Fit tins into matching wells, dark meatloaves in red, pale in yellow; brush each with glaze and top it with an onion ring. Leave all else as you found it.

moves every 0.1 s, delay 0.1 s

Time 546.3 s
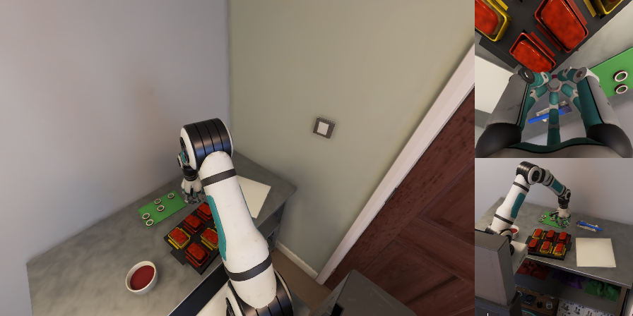C538 R450687400499600500431499573027t500480646i522493647m513517647r487519647l481494646e483555332

R529508487
R515508492
R505505497
hold
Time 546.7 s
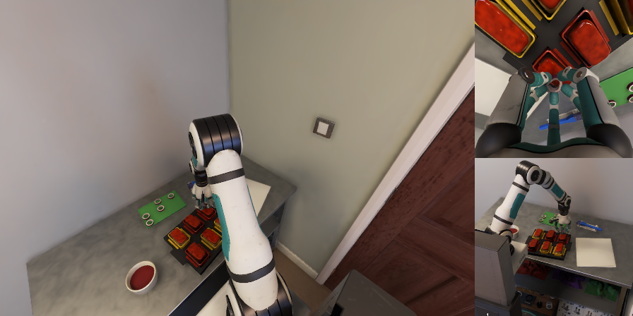C538 R457690396500600500431500573027t500480646i522493647m513517647r487519647l481494646e486553331

hold
R501499499
hold
hold
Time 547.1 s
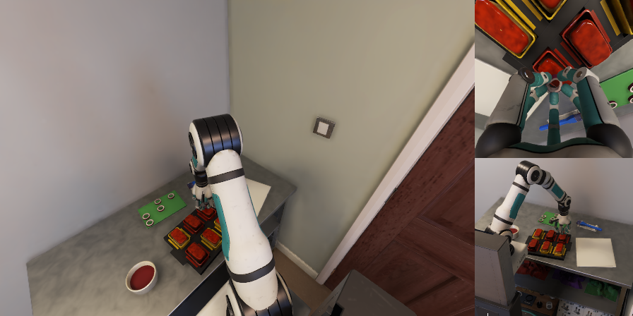C538 R458690396500600500431500573027t500480646i522493647m513517647r487519647l481494646e486554331

R501505499
R501513499500499500500
R501515499
R501511499
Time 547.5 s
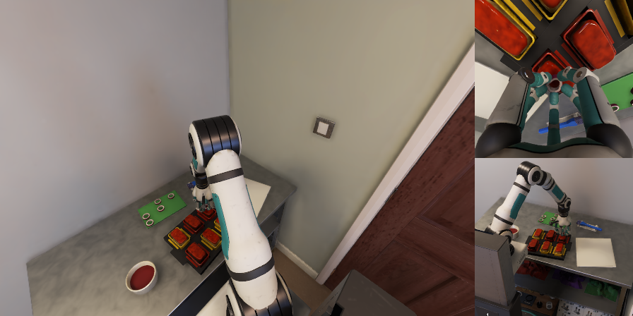C539 R458695396500600500431500572027t500480646i522493647m513517647r487519647l481494646e485556334

R501506499
hold
hold
hold
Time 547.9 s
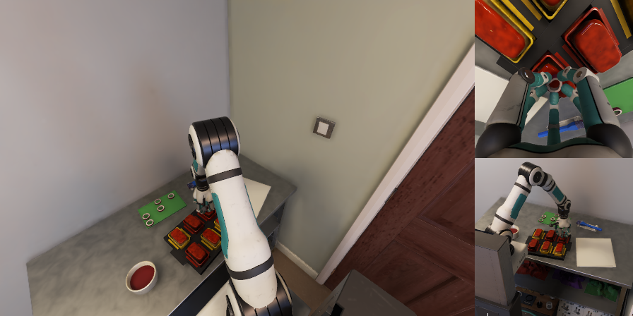C538 R458696396500600500431500572027t500480646i522493647m513517647r487519647l481494646e484557335

Rt500499500i500500499m500500499
R501500499t500496500i502499499m502502499r498502499l497499500
R501501499t500492501i505498500m504505500r497504500l493497501
R501500499t500491500i506498500m505506500r496505500l491497500
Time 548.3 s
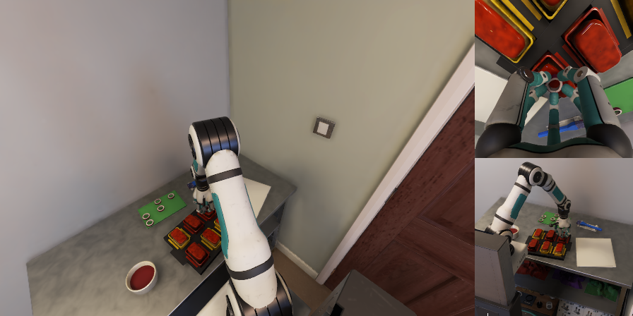C538 R458697396500600500431500572032t500477646i523492646m514519646r486520646l479493646e484557335

R500497500
R500494500m502503500
R498489501
R493480503
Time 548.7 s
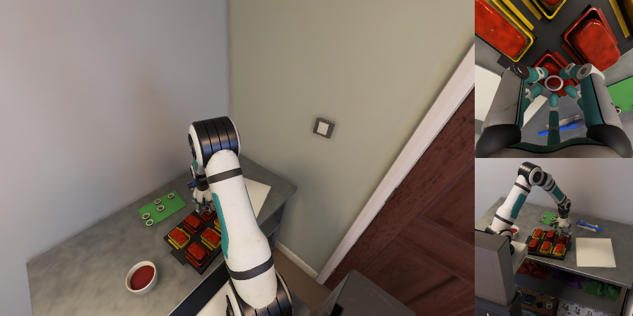C539 R457694396500600500431500572043t500470646i528491646m518524647r483524647l472491646e485556334

R482477509
R468483517
R457492523
R452497525
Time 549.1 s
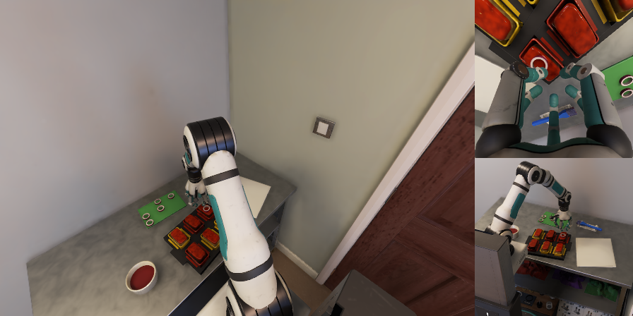C538 R444687403500600500431500572044t500470646i528491646m518524647r483524647l472491646e480558334

R453499525
R454499524
R453499524
R453499525
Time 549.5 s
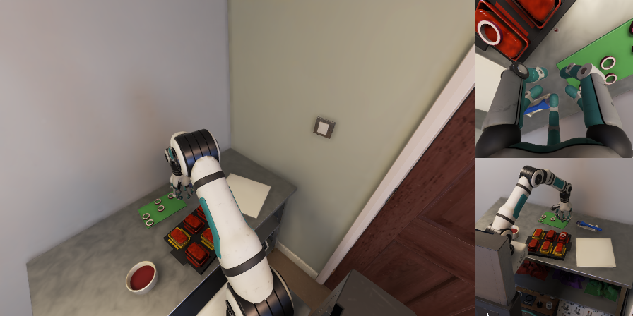C539 R423687414501600499431501572044t500470646i528491646m518524647r483524647l472491646e469571341

R454502525
R455508524
R463515520
R478522512
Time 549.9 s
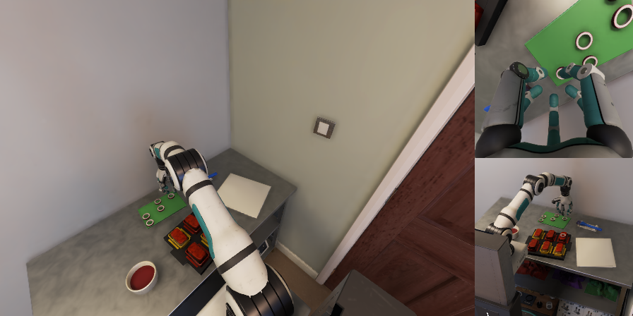C539 R404691424501600499431501572044t500470646i528491646m518524647r483524647l472491646e460593346

R492521505
R498512501
R500503500
hold
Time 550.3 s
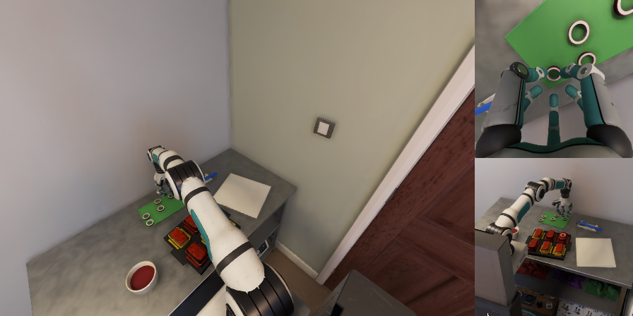C539 R402698425500600500431500572044t500470646i528491646m518524647r483524647l472491646e458600348

hold
R501503500
R501513500
R501521500501500500500
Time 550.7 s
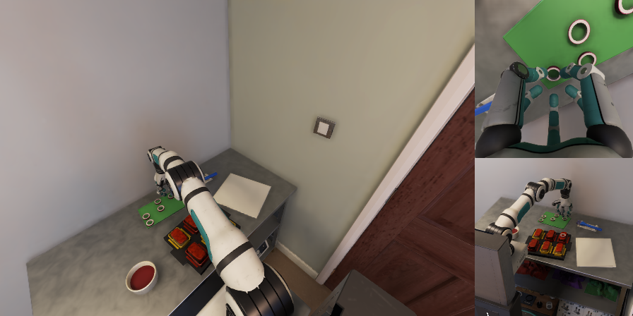C539 R402700426500600500431500572044t500470646i528491646m518524647r483524647l472491646e458602348

R501523499
R501519499t500503500i498501500m498498500r502498500l502501500
R501511499t500505500i496501500m497496500r503496500l504501500
R501504500r503496500
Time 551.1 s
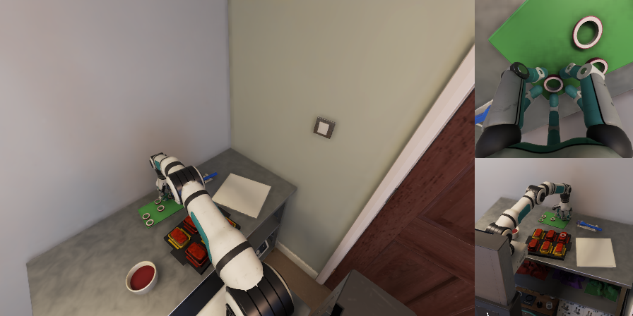C539 R402708426500600501431500572040t500472646i527491646m517522647r484522647l473491646e457607349

Rt500505500i496502500m497496500r503496500l504501500
Rt500504500i496502500r502497500l504502500
Rt500503499i495502498m497495498r503496498l504502498
Rt500503499i495501498m496495498r503495498l505502498
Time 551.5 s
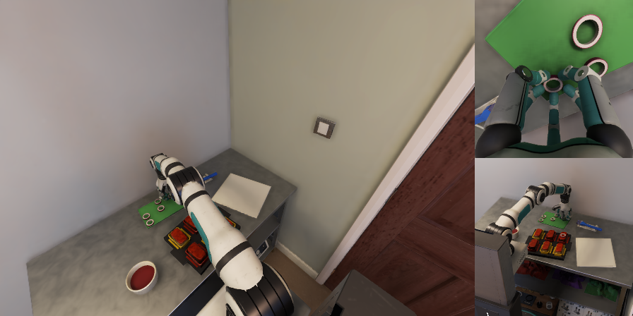C539 R401708426500600501431499572032t500477646i522493646m515520647r487519647l477493646e457607349

R502497499t500503499i496501498m496495498l505501498
R502485499
R502470498r501498499
R505456495m498498499r501498499
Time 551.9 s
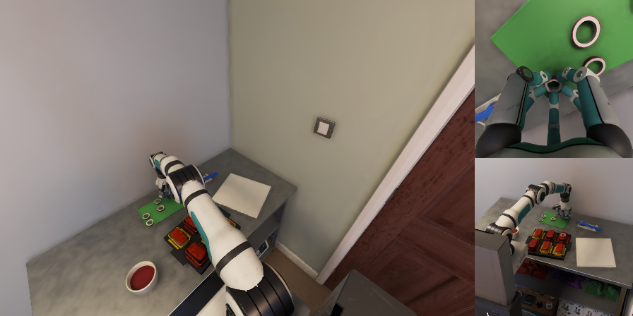C539 R402703425500600501431499572025t500479646i520493645m512517645r489516645l480493645e458602348

R512455488
R523467475
R532482465
R536492460
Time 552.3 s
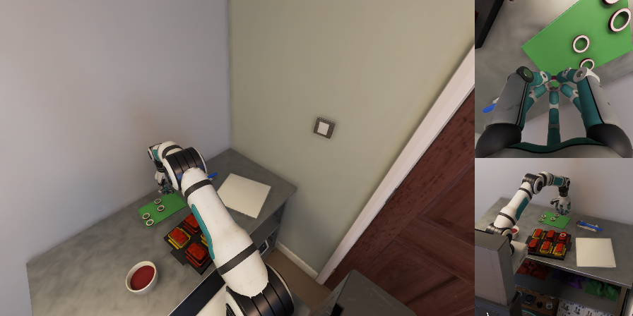C539 R410688416500600501431499572025t500479646i520493645m512516645r489516645l480493645e464578341

R537497459499500500500
R537499459
R537500459
R537500458
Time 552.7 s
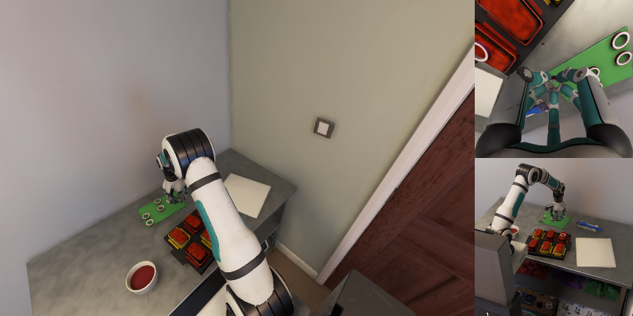C539 R426688398499600501431499572025t500479646i520493645m512516645r489516645l480493645e472561332

R537500459
R536500461
R531504466
R522513476
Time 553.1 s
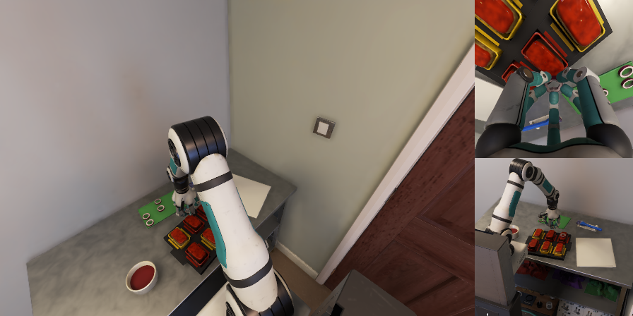C538 R441689382499600501431499572025t500479646i520493645m512516645r489516645l480493645e479551324

R513519486
R506518494
R502512498
R501505499
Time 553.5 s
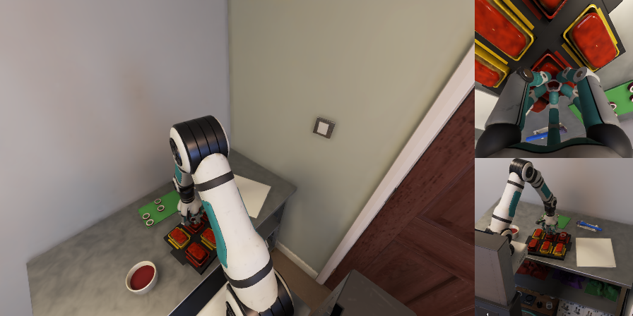C538 R444696378500600500431500572025t500479646i520493645m512516645r489516645l480493645e478552326

hold
hold
hold
R501500500t500498500i502500500m501502500r499502500l499500500
